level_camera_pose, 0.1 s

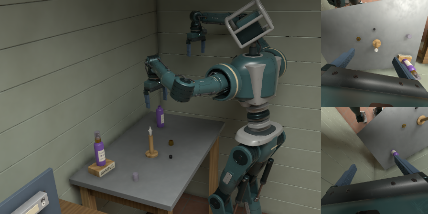R 193 426 1881, 0 100 0, -75 0 -66, 110. L -44 580 1498, 3 100 4, -71 5 -70, 110. Base. Camera 900, -2 38 93, 100 5 0
R548607720500600500425500434110 L489645625503600504429505430110 B500500500

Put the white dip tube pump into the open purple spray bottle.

L486650625503600505430505429110
